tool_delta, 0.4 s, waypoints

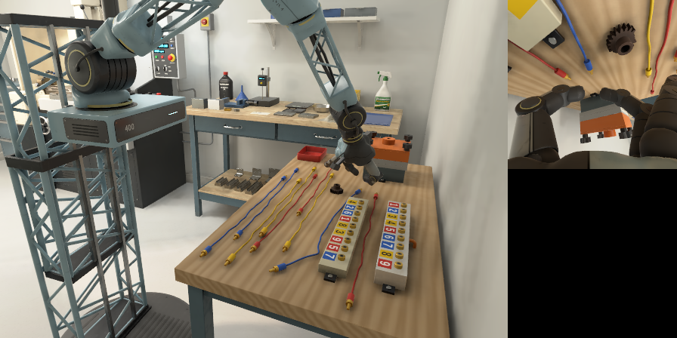R 352 411 1042, 35 85 40, -56 -16 82, 24, tips 0 -25 158, 30 123 158, 0 22 160, -30 124 157. Base. Camera 1350, 0 35 94, 100 0 0

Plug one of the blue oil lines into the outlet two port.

R535490541500500500499t500500500i500502499m500500500r500500500 B500500500
